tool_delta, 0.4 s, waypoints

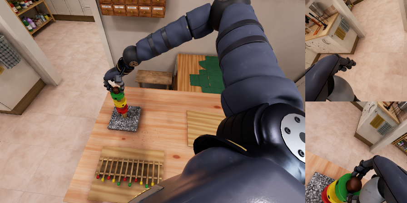R -177 483 433, 0 100 0, -96 0 26, 38, tips 15 20 124, 24 73 126, 6 73 125, -10 40 66, -22 39 59. L -571 263 67, 0 100 0, 58 0 -81, 96, tips 15 12 123, 21 -106 124, 4 -106 125, -13 -107 122, -28 -104 102. Base. Head -35 53. Camera 770, 0 80 60, 100 0 0

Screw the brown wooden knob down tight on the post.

R499500500500500500490t500504500i500498500m500499500r500500500l500500499 L500500500 B500500500 E501500
